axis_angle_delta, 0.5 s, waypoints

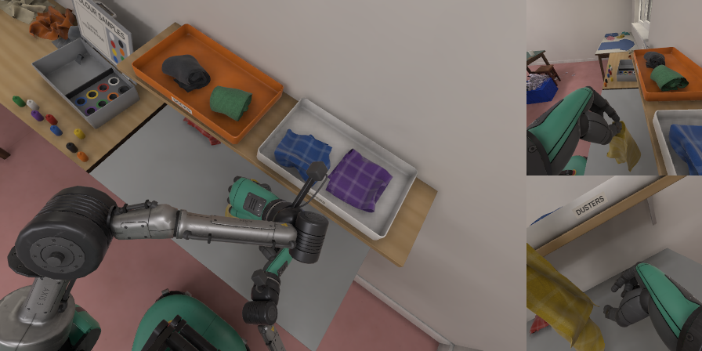R 526 19 199, 50 74 -45, 84 -54 3, 16, tips 15 25 124, 15 68 125, 6 43 74, -10 40 66, -22 39 59. L 532 108 399, 47 26 -85, 33 -94 -10, 0, tips 15 -40 123, 16 -55 124, 7 -45 63, -10 -43 56, -22 -42 51. Base. Camera 322 3 978, 38 15 -91, 58 -81 11

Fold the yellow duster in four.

right position: 0.6 1.6 0.0; rotation: 0.53 -0.12 -0.84 6.0; gripper: 1.6; thumb: 0.0 0.0 0.0; index: 0.0 0.0 0.0; middle: 0.0 0.1 0.1; ring: 0.0 0.0 0.0; little: 0.0 0.0 0.0
left position: 0.0 0.0 0.0; thumb: 0.4 -2.3 -1.1; index: 0.5 2.4 -1.2; middle: 0.0 0.0 0.0; ring: 0.0 0.1 0.0; little: 0.1 0.0 0.1
base: 0.0 0.0 0.0
